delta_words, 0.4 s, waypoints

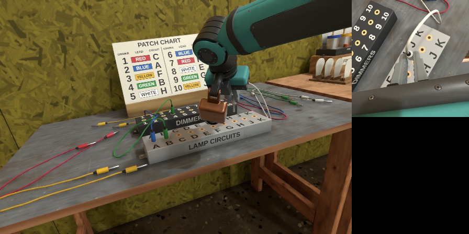R 162 184 585, 33 77 54, 86 0 -52, 12. Camera 312, -4 36 93, 99 11 0

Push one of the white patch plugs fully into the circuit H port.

R left 2 down 24 near 4 tipaway 1 ccw 2 close 12
